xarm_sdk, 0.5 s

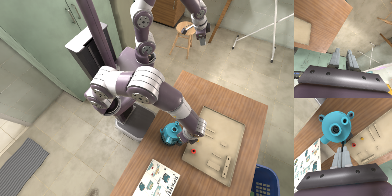R 480 -120 272, 0 0 -100, 47 88 0, 5. L 328 429 420, 32 30 -90, -38 91 16, 24. Base. Camera 395 -318 1004, -25 37 -89, 86 51 -3
right.set_servo_cartesian([479.7, -119.9, 271.9, 180.0, 0.2, 152.1])
right.set_gripper_position(47)
left.set_servo_cartesian([328.3, 429.2, 420.3, 169.9, 24.0, -161.2])
left.set_gripper_position(214)
base.move(0.0, 0.0, 0.0)

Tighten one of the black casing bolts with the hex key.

right.set_servo_cartesian([480.4, -118.4, 269.9, 179.7, -0.2, 83.6])
right.set_gripper_position(0)
left.set_servo_cartesian([328.2, 429.4, 420.3, 169.9, 24.1, -161.2])
base.move(0.1, 0.1, 0.0)
